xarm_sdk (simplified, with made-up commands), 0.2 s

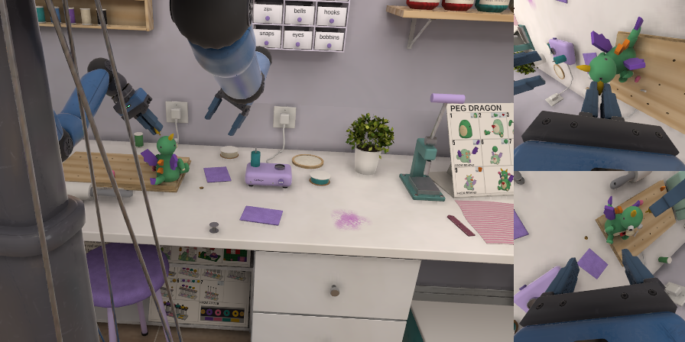R 659 -29 203, -24 45 -86, 18 89 41, 79. L 606 160 182, 30 -54 -78, -3 82 -58, 11. Base. Camera -530 -437 626, 88 21 -42, 25 -97 4
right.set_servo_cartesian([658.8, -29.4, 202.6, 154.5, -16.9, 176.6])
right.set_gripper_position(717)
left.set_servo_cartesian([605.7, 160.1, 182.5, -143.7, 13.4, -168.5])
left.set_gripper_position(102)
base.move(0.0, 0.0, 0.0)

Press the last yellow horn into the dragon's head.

right.set_servo_cartesian([658.7, -29.5, 202.6, 154.5, -16.9, 176.6])
left.set_servo_cartesian([605.4, 157.1, 176.0, -143.2, 13.3, -168.4])
left.set_gripper_position(3)
